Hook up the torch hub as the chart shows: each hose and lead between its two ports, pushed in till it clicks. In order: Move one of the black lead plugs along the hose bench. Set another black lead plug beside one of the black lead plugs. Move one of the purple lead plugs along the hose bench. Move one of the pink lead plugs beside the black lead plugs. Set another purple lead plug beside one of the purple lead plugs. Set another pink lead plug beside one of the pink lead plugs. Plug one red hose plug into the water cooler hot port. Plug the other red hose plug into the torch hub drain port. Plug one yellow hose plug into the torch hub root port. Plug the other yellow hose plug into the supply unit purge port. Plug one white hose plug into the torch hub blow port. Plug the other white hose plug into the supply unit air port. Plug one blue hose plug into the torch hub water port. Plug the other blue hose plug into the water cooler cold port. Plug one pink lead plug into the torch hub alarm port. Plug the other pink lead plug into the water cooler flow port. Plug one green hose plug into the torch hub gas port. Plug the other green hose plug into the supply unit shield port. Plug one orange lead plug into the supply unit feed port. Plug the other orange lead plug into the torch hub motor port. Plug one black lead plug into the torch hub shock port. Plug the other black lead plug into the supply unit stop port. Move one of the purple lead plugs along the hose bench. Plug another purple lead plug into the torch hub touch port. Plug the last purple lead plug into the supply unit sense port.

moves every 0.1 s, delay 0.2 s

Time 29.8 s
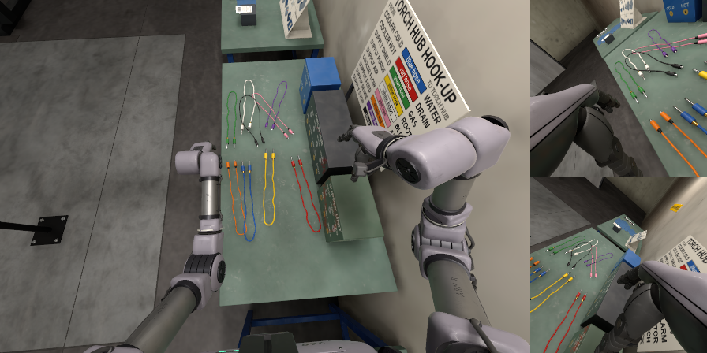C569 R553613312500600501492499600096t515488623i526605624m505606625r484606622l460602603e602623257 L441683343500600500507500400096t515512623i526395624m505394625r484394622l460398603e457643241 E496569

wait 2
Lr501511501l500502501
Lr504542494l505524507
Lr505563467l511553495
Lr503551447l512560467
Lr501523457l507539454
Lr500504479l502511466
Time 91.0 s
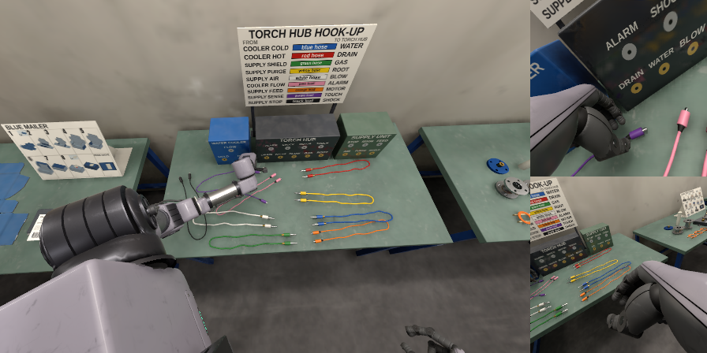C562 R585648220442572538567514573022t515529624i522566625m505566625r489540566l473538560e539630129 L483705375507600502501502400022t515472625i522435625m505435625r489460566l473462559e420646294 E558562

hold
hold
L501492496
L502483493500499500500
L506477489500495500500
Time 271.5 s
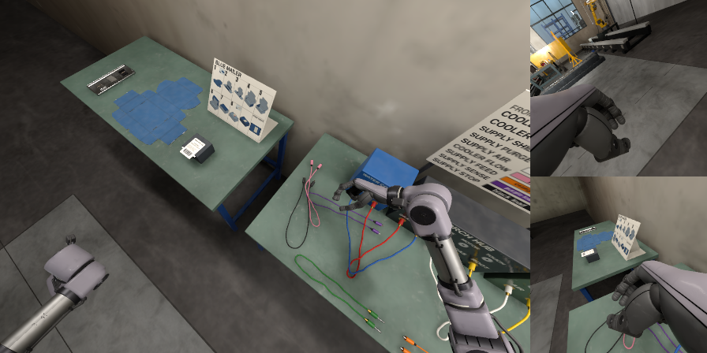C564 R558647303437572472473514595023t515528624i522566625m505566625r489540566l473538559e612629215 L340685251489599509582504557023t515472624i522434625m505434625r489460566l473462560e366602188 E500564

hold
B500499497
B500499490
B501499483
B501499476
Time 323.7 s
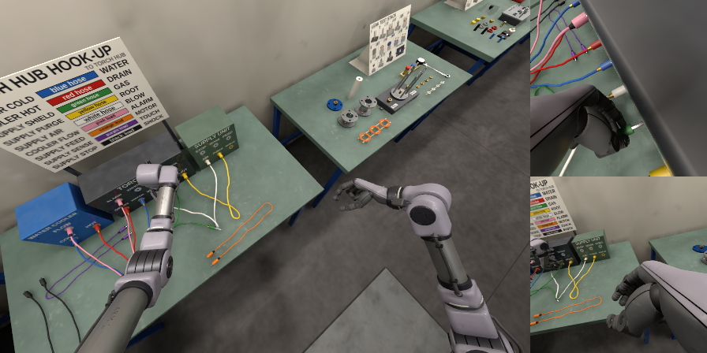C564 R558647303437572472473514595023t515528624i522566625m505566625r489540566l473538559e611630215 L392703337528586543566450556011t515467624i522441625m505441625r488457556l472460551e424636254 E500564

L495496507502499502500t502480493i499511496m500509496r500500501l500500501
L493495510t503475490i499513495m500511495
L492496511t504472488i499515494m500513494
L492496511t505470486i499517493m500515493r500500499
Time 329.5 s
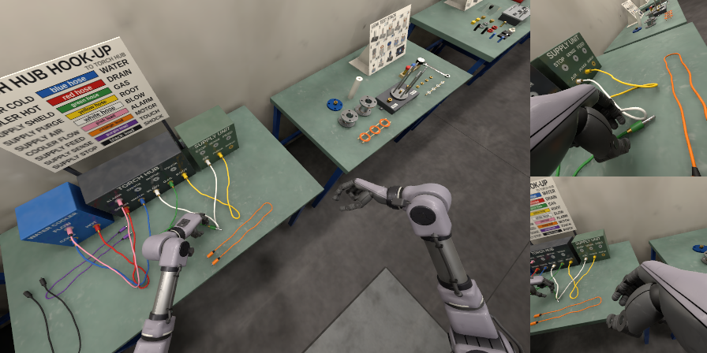C564 R558647303437572472473514595023t515528624i522566625m505566625r489540566l473538559e611630215 L433706294515599500474504404023t515472624i522434626m505434625r489460566l473462559e427650192 E500564

L502507508
L503506509
L503507507
L503508503
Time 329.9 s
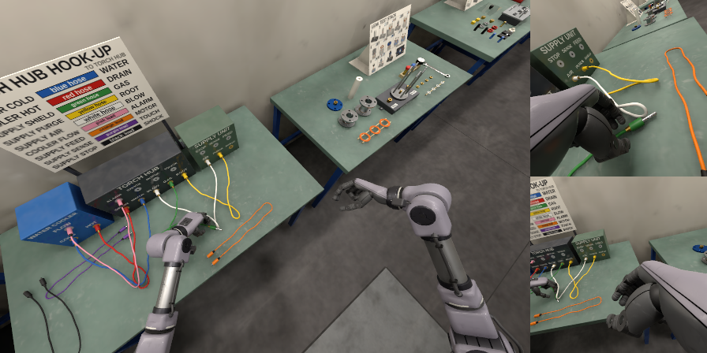C564 R558647303437572472473514595023t515528624i522566625m505566625r489540566l473538559e611630215 L433709297515599500474504404023t515472624i522434626m505434625r489460566l473462559e429651195 E500564

L504507501
L506506498
L509503498
L510502497m500500501
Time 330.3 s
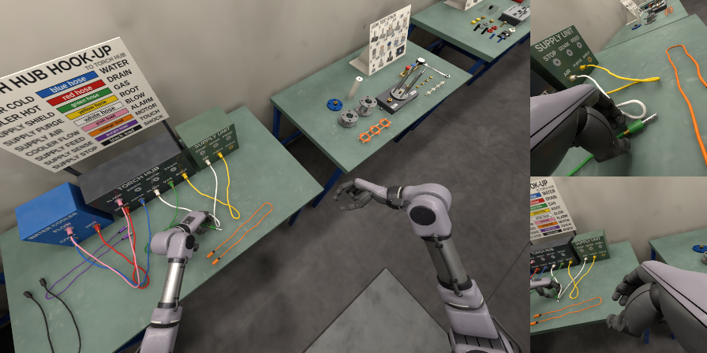C564 R558647303437572472473514595023t515528624i522566625m505566625r489540566l473538559e611630215 L434713298514599500474504404023t515472624i522434626m505434625r489460566l473462559e431651197 E500564

L510501497
L507501498m500500501
hold
hold
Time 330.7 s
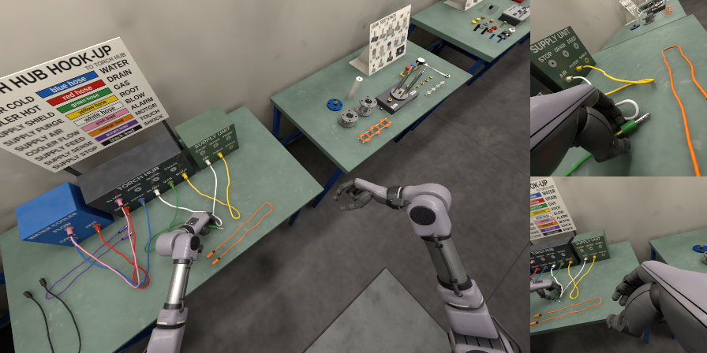C564 R558647303437572472473514595023t515528624i522566625m505566625r489540566l473538559e611630215 L438713297514599500474504404023t515472624i522434626m505435625r489460566l473462559e435651196 E500564

Li500500499
Li500503499m500501500
Lt500496500i499505500m500505500
L500502499i500504500
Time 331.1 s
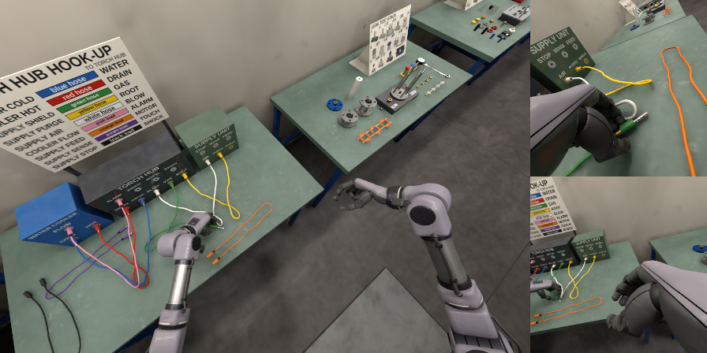C564 R558647303437572472473514595023t515528624i522566625m505566625r489540566l473538559e611630215 L439713297514599500474504404022t515472624i522435625m505435625r489460566l473462559e436651196 E500564

L500502499i500504500m500505500
Lt500497500i500505500m500505500
Lt500497500
Lt500501500i500499500m500504500
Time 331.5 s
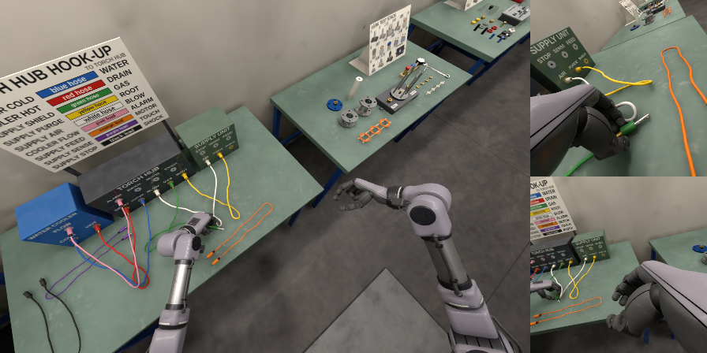C564 R558647303437572472473514595023t515528624i522566625m505566625r489540566l473538559e611630215 L439713297514599500474504404014t515469624i522439625m505440625r489460566l473462559e435651196 E500564

Lm500504500
Lm500504500
Lm500504500
Lt501493499i500504499m500502499
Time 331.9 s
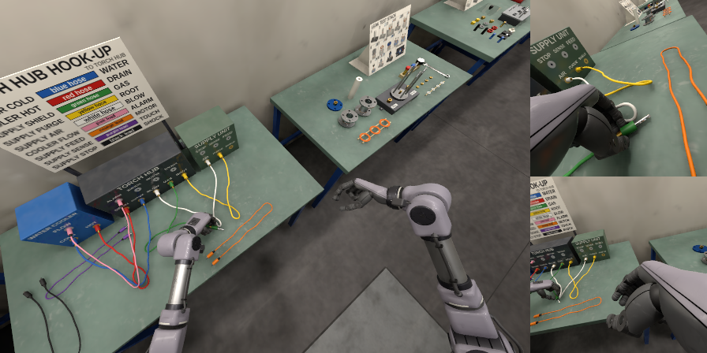C564 R558647303437572472473514595023t515528624i522566625m505566625r489540566l473538559e611630215 L439713297514599500474504404012t515470624i522439625m505445625r489460566l473462559e435651196 E500564

Lt502479493i499511496m500508495r500499498l500500498
Lt504466486i499517494m500514492r500500497
Lt505465483i499518492m500516491r500500497l500500497
Lt505470486i499516493m500513493r500500497
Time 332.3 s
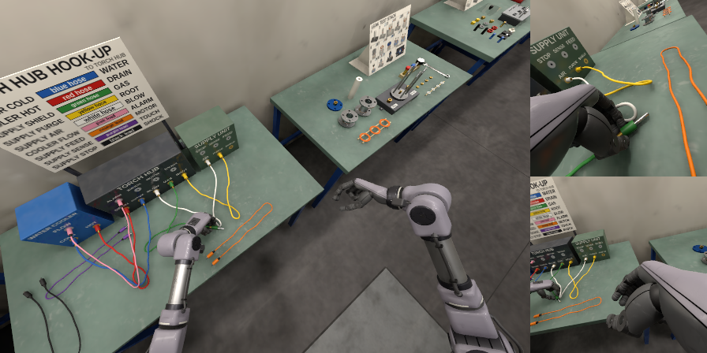C564 R558647303437572472473514595023t515528624i522566625m505566625r489540566l473538559e611630215 L439713297514599500474504404005t514465623i522441625m505448624r489460564l473462558e435651196 E500564

Lt506467484i498519493m500515492r500500497l500500498
Ll500500498
Lt506466483i498520492m500516491r500499497l500500498
Lm500517491l500499498
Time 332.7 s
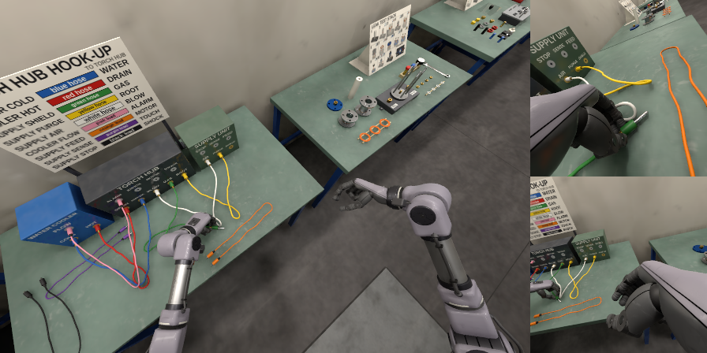C564 R558647303437572472473514595023t515528624i522566625m505566625r489540566l473538559e611630215 L439713297514599500474504404004t514464623i521441625m505448624r489460560l473462555e435651196 E500564

hold
Lt506465483r500499498l500499498
L500500499t506467485i498519492m500515491r500499498l500499498
L500491499t505472488i499516494m500513493
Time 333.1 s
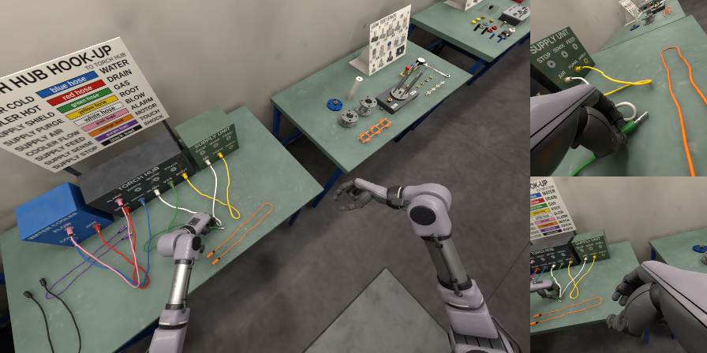C564 R558647303437572472473514595023t515528624i522566625m505566625r489540566l473538559e611630215 L439713297514599500474504404004t514465623i521442625m505449624r488459558l473461553e435651196 E500564

L499480500499499500500t504477491i499514495m500511494r500499499l500499499
L498469500498493500500t503484495i499510497m500507497r500499499l500499499
L497464500496487501500t503486496
L497466499494482501500
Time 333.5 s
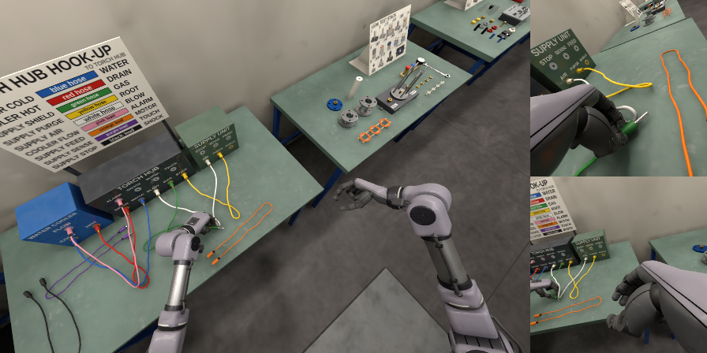C564 R558647303437572472473514595023t515528624i522566625m505566625r489540566l473538559e611630215 L438705297514599499478503403005t514465624i521442626m505448625r488457556l472460551e436651194 E500564

L496470500493479500500t502484495
L494473501493477499500t503483494m500508496
L494477501493476499500
L493480503493476499500
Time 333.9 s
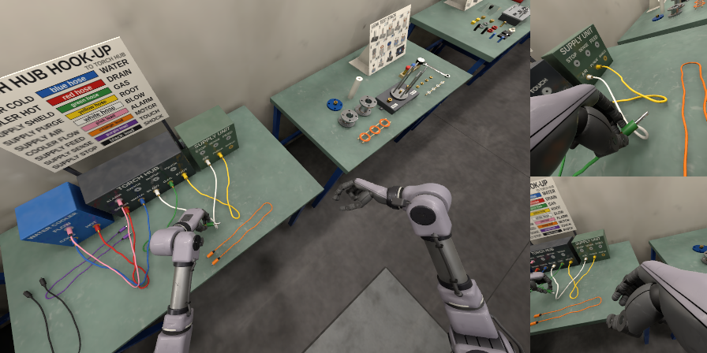C564 R558647303437572472473514595023t515528624i522566625m505566625r489540566l473538559e611630215 L437693296515599495503495400005t514466624i521442626m505449625r488457556l472460551e443652195 E500564

L492481504493476498500
L490483505493476497500
L490486506493476497500
L489489508494476496500
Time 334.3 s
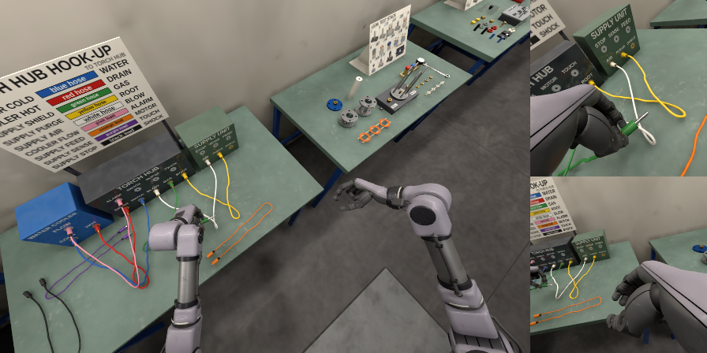C564 R558647303437572472473514595023t515528624i522566625m505566625r489540566l473538559e611630215 L433684297522597492541483410005t514466624i521442626m505449625r488457556l472460551e448652202 E500564

L488491510494475496500
L486494510494476496500t502486496i499509497m500506497
L487496511495476495500t502488497i499508498m500505498
L487497512496476494500
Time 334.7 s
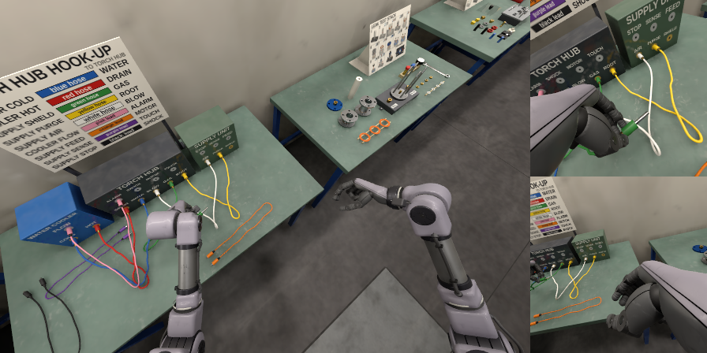C564 R558647303437572472473514595023t515528624i522566625m505566625r489540566l473538559e611630215 L429680301531595493568473432005t514466624i521442626m505449625r488457556l472460551e445652211 E500564

L488498512497476494500
L488498513497476494500m500506497
L488499513497476494500
L487499513498476493500
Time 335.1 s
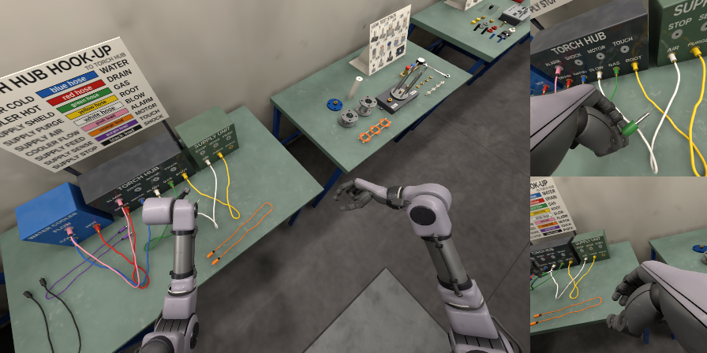C564 R558647303437572472473514595023t515528624i522566625m505566625r489540566l473538559e611630215 L424679307541591501584463461006t514466625i521442626m505449625r488457556l472460551e439652220 E500564

L488499513499477493500
L488498514500479494500
L489499514500482495500
L492499511500487496500
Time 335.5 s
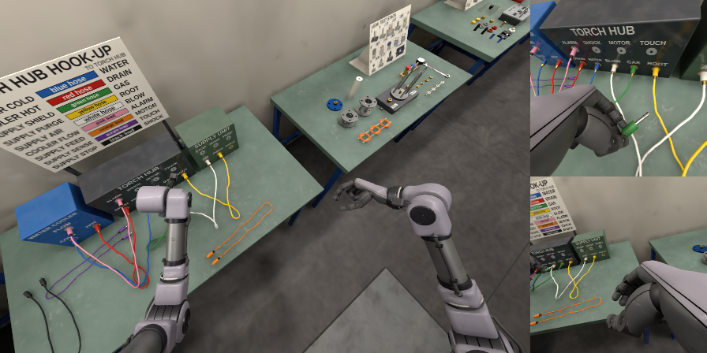C564 R558647303437572472473514595023t515528624i522566625m505566625r489540566l473538559e611630215 L419679312547587513588454489006t514466625i521442626m505449625r488457556l472460551e433650226 E500564

L495499507500492498500
L497499504500496499500
hold
hold
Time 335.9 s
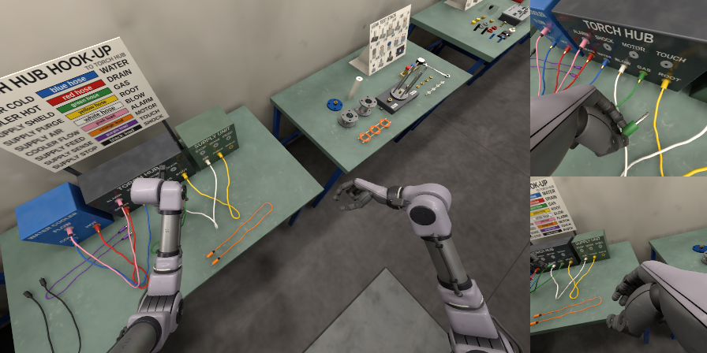C564 R558647303437572472473514595023t515528624i522566625m505566625r489540566l473538559e611630215 L416678317548585521587450504006t514466625i521442626m505449625r488457556l472460551e430649230 E500564

hold
B502499500
B508493500
B517485500
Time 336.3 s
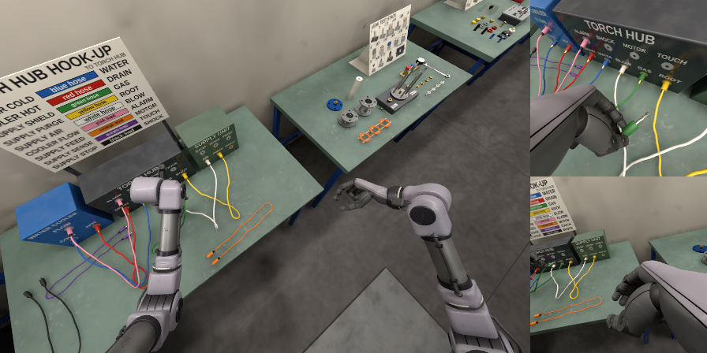C564 R558647303437572472473514595023t515528624i522566625m505566625r489540566l473538559e611630215 L416678317548585521587450504006t514466625i521442626m505449625r488457556l472460551e430649230 E500564

B526477500
B534470500
B541464499
B545460499
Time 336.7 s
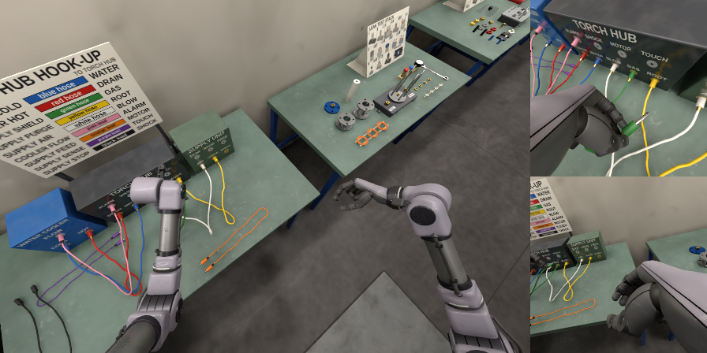C564 R558647303436572472473514595023t515528624i522566625m505566625r489540566l473538559e610630213 L416678317548585521587450504006t514466625i521442626m505449625r488457556l472460551e428649228 E500564

B549457500
B550455500
B550455500
B549457499
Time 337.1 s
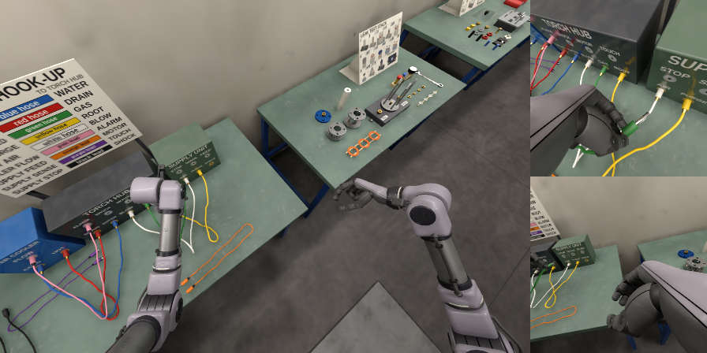C564 R558647303437572472473514595023t515528624i522566625m505566625r489540566l473538559e609630212 L416678317548585521587450504006t514466625i521442626m505449625r488457556l472460551e428649227 E500564

B545460500
L499500500 B539465500
B532472500
B525478499
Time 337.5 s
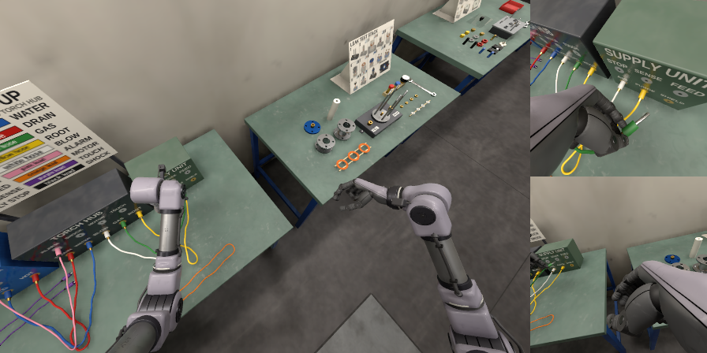C564 R558647303437572472473514595023t515528624i522566625m505566625r489540566l473538559e611630215 L416678317548585521587450504006t514466625i521442626m505449625r488457556l472460551e430649230 E500564

B515486500
B507494500
hold
hold
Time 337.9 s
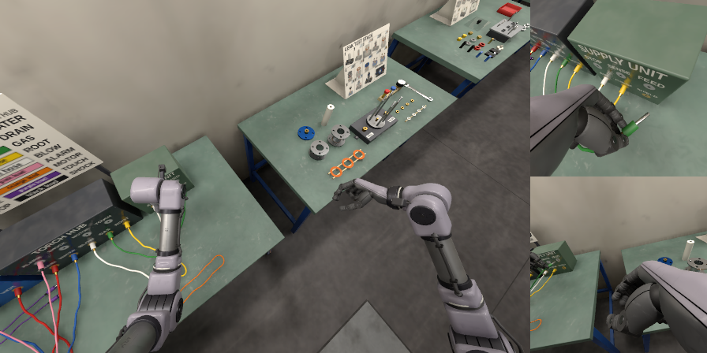C564 R558647303437572472473514595023t515528624i522566625m505566625r489540566l473538559e611630215 L416678317548585521587450504006t514466625i521442626m505449625r488457556l472460551e430649230 E500564

hold
hold
hold
hold
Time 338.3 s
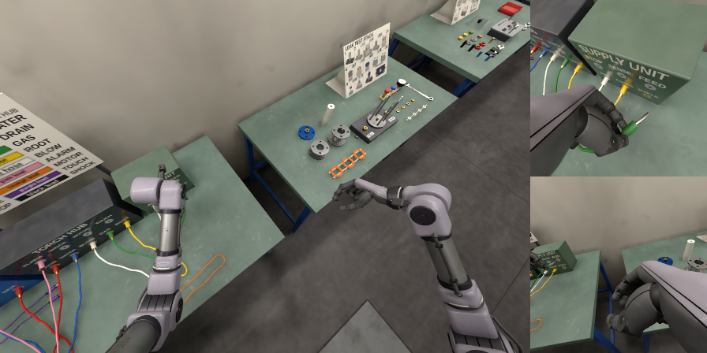C564 R558647303437572472473514595023t515528624i522566625m505566625r489540566l473538559e611630215 L416678317548585521587450504006t514466625i521442626m505449625r488457556l472460551e430649230 E500564

L501509501
L501518502500499500500
L502524502499493500500
L502525502499487500500t502486496i499508497
L502524501499482500500
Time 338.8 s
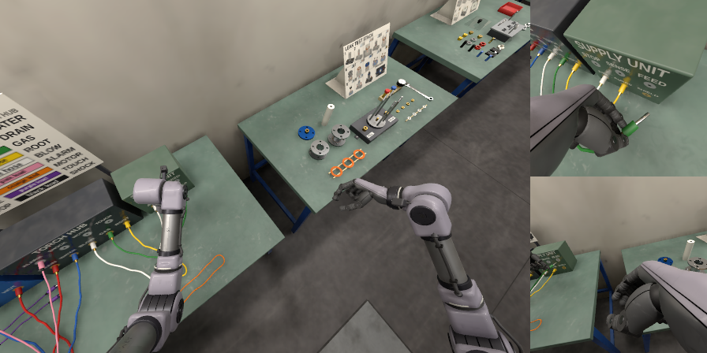C564 R558647303437572472473514595023t515528624i522566625m505566625r489540566l473538559e611630215 L416683317548585522587450505006t514466625i521442626m505449625r488457556l472460551e432649229 E500564

L502523501499480500500
L502521501499480500500
L502520502498480499500
L500519503499481499500
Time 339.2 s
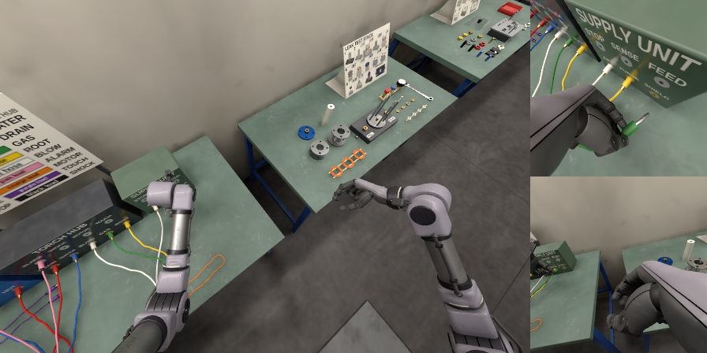C564 R558647303437572472473514595023t515528624i522566625m505566625r489540566l473538559e611630215 L417693318541585532582450528006t514466625i521442626m505449625r488457556l472460551e436649230 E500564

L499517504499484500500
L498513504499489500500
L498509504499493500500
L498505503500497500500
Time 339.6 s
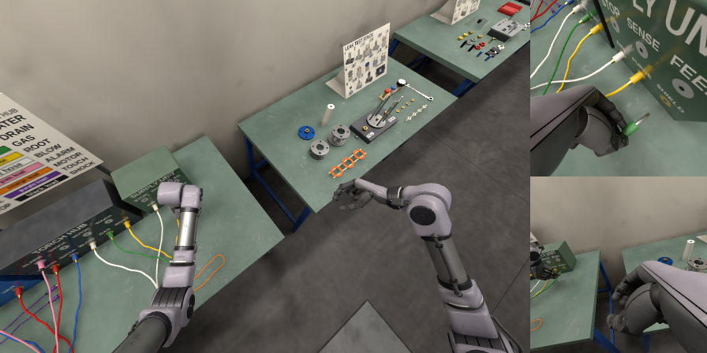C564 R558647303437572472473514595023t515528624i522566625m505566625r489540566l473538559e611630215 L417701320533586539572450549005t514466625i521442626m505449625r488457556l472460551e438648234 E500564

hold
hold
hold
L496499503502504501500
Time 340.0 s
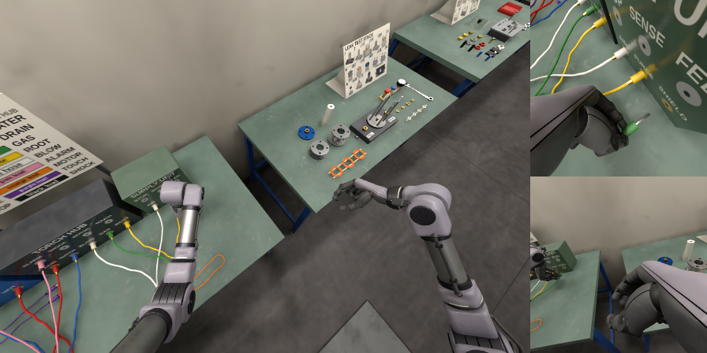C564 R558647303437572472473514595023t515528624i522566625m505566625r489540566l473538559e611630215 L416703321531586541569450552005t514466625i521442626m505449625r488457556l472460551e438648235 E500564

L491499506503508503500
L488499508504508503500
L489500509503506502500
L492500509502504501500
